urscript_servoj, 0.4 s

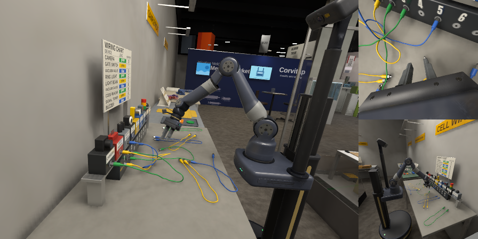R joints 20 43 87 41 42 -91, 583 -89 89, 38 33 -87, 66 -75 1, 30. Torso joints 530. Base. Camera 529 899 474, -2 -97 -26, -100 0 9
servoj([0.3540, 0.7556, 1.5106, 0.7121, 0.7353, -1.5804])
rq_move(184)
set_torso([0.530])
set_base([0.000, 0.000, 0.0000])

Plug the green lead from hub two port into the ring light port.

servoj([0.4016, 0.8456, 1.4464, 0.7208, 0.7658, -1.6864])
set_base([0.000, 0.000, -0.0005])
